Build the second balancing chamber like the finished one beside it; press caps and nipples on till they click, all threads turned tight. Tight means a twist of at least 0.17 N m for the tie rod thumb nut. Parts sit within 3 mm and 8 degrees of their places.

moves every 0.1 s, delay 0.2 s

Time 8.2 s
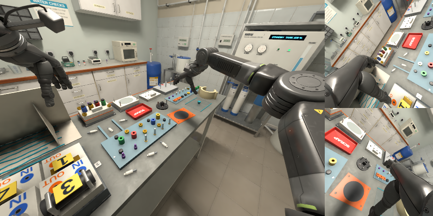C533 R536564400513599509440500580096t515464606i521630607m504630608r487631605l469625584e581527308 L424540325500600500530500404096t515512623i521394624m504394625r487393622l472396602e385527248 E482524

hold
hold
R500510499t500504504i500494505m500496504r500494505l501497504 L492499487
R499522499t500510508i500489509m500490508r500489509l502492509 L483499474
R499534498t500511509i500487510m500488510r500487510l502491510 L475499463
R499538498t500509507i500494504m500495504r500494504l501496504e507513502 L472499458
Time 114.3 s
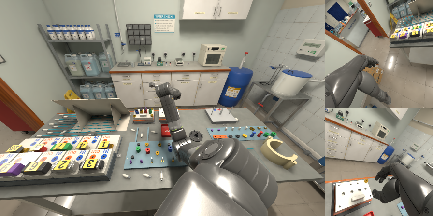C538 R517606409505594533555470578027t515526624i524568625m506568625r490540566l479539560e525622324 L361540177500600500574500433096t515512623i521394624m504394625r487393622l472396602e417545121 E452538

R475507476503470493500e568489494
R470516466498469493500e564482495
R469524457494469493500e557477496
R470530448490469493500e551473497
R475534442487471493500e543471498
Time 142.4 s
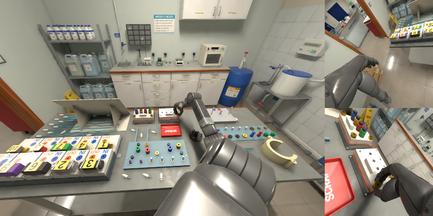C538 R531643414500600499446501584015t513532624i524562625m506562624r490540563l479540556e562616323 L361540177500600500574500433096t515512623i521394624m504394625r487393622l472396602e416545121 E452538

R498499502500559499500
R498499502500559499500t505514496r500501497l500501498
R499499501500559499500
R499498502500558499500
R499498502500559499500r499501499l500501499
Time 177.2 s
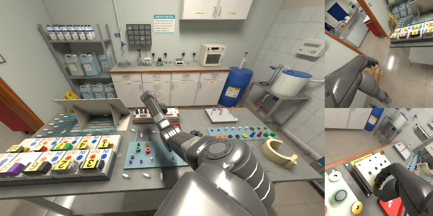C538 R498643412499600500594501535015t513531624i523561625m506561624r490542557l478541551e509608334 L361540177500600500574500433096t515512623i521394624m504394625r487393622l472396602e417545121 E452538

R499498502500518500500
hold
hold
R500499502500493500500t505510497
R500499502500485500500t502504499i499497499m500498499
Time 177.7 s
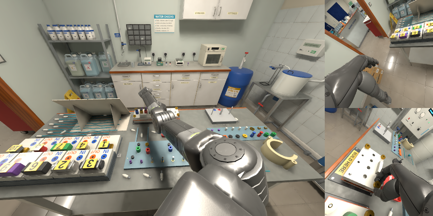C538 R498643412500600500600500493015t513532624i524562625m506562625r490543556l478541551e502592341 L361540177500600500574500433096t515512623i521394624m504394625r487393622l472396602e417545121 E452538

R500499502500472500500t499500500i500501500m500501500
R500499502500461500500t499499500i500501500
R500500502500453500500t500498500i500501500m500502500
R500500501500448500500t500498500i500502500m500502500e543538481
R500500501500446500500t500498500m500502500
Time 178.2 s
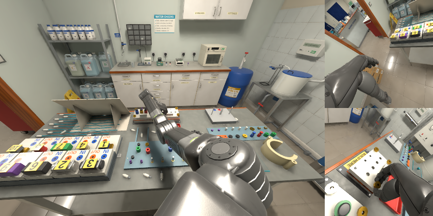C538 R498643412500600500596500528018t513531624i523564626m506563625r490543556l478541551e507606335 L361540177500600500574500433096t515512623i521394624m504394625r487393622l472396602e417545121 E452538

R501500500500445500500m500501500
R501499500500444501500
R501499501500444501500
R501499501500444501500r500499502l500498502
R501500501500445500500t501499500m500501500r500498506l500499503
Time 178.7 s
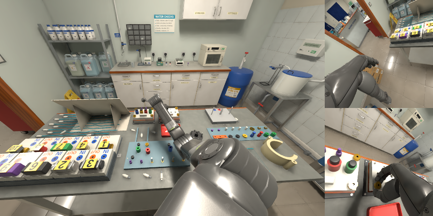C538 R497643412501600500531500595022t513528624i523566626m506565625r490543556l478541551e531620326 L361540177500600500574500433096t515512623i521394624m504394625r487393622l472396602e417545121 E452538

R501500502500445501500r500498504l500499503
R501500502499445501500r500497504l501499505
R501499502499446501500r500498504
R501499502499444501500l501500504
R501499502499446501500t501504501i500495500m500496501r500501504l500500503
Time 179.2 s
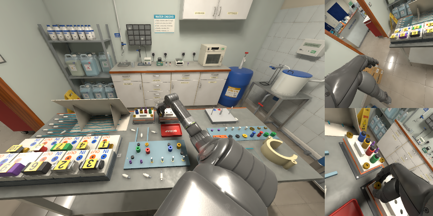C538 R497643412501600500436501577023t514527624i523566626m506566625r490541561l478540555e550615330 L361540177500600500574500433096t515512623i521394624m504394625r487393622l472396602e416545121 E452538

R500499502499450501500
R499499501500462501500t501505500m500496500
R500498501500494501500t500504498i500499499m500500499r499500500l500500499
R500499500500527500500t500509496i500497498m500498498r500500497l500500497
R501500500500545500500t500511496i499497498l501500497e526532473
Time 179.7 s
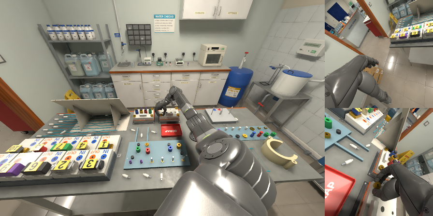C538 R497643412500600500400500499018t516529625i524562626m506562626r490540566l479539560e543599343 L361540177500600500574500433096t515512623i521394624m504394625r487393622l472396602e417545120 E452538

R500499500501551500500t501512496i499495498m500497498r500500497l501501497
R499498500501554500500t502512497i499494499m500496499r500500497l501501497
R498498501500556500500e498524479
R498498501500556501500t503512497r500500497l500500498
R499499501500557500500t504513497i499493498m499495498r500500497l500500498
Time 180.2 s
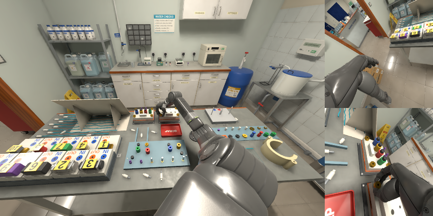C538 R497643412501600500424501565015t514531623i524561625m506562624r490540562l479540556e552611332 L361540177500600500574500433096t515512623i521394624m504394625r487393622l472396602e416545121 E452538

R499499501500557499500l500500498
R499498501500558499500r500501497l500501498
R499499501500559499500
R499499501500558499500
R499499501500558499500t504514496i498493498r499501499l500501499
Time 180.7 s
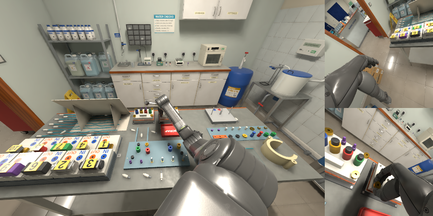C538 R498643412499600500516500599014t515531624i524560625m506561624r490540558l479540553e537619327 L361540177500600500574500433096t515512623i521394624m504394625r487393622l472396602e416545121 E452538

R499499502499559499500
R499498501499554499500
R499498501499545499500t505513496r500502499
R499499501499538499500
R500498501499530500500t504509498i499495498m500497499r500501500
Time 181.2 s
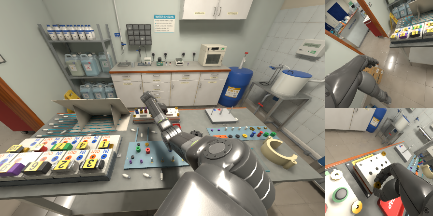C538 R498643413499600500593500538014t514531624i524560625m505560624r490542556l478542551e511609334 L361540177500600500574500433096t515512623i521394624m504394625r487393622l472396602e417545121 E452538

R500498501500507500500t501503499i500498499m500499499r500499500
R500498501500482500500t500499500i500501500m500501500
R500499500499468500500t500499500r500499500
R500499500499459500500t500498500i500502500m500502500
R500499501499450500500t500498500i500502500m500502500e540538482
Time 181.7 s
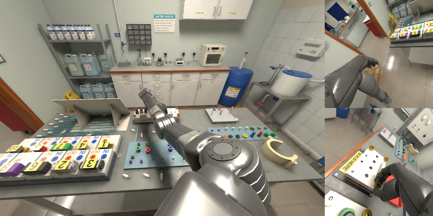C538 R498643412500600501599500510016t514531624i524561625m505562624r490542556l478542551e505600337 L361540177500600500574500433096t515512623i521394624m504394625r487393622l472396602e417545121 E452538

R500500501499444500500t500497500i500503500m500503500
R500500501499442500500t500498500i500502500
R501500500500442500500i500502500m501501500r500499502l500499501
R501499500500442501500r500499506l501498505e554506494
R500500500500442501500m501501501r500499506l500499504
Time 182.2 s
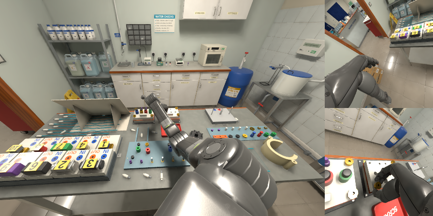C538 R497643412500600500554500584022t514528624i524565625m505565624r490542556l478542551e525618328 L361540177500600500574500433096t515512623i521394624m504394625r487393622l472396602e417545121 E452538

R500500501500442501500l500499502
R500500501499442500500r500500502l501498503
R501499501499442500500r500500502
R501499501499443501500r500500502
R501499502499444502500r500500502l500500502
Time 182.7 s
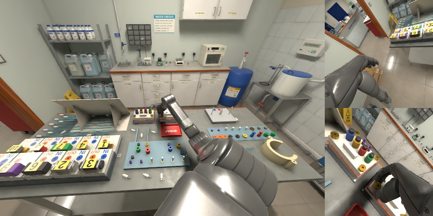C538 R497643412501600500455501589024t514527624i524566625m506566625r490541562l478539556e549616329 L361540177500600500574500433096t515512623i521394624m504394625r487393622l472396602e416545121 E452538

R500499502499446502500t501505500i500495500m500495500r500500502l500501502
R499499501499450501500
R499499501500458501500t501502500i500498500m500498500
R499499501500491501500t500503499i499500499m500500499
R499499500500525500500t499509497i499498498m500498498r500500497l500500498e517520484
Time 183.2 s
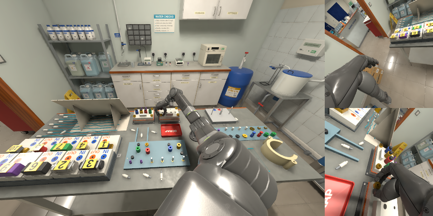C538 R497643412501600500401501512018t516529625i524563626m506563626r490540566l479539559e546601341 L361540177500600500574500433096t515512623i521394624m504394625r487393622l472396602e416545121 E452538

R501500499500545499500t500515495i499495498m500495497l501500497
R500499499500551500500t501513496r500500497
R499499500500554501500t503512497i499494499m500496499r500500497l501501497e514526475
R498499501501555501500r500500497
R498499501501556500500i499493498l500500498
